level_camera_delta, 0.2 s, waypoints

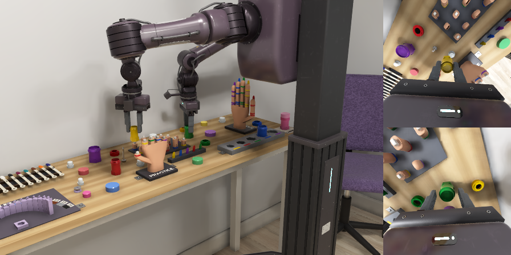R -18 560 1690, 0 100 0, -28 0 96, 55. L -206 471 1413, 0 100 0, 98 0 -22, 30. Base. Camera 1364, 0 31 95, 100 1 0

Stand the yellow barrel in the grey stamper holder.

R500500500 L538494544500506499497 B500500500
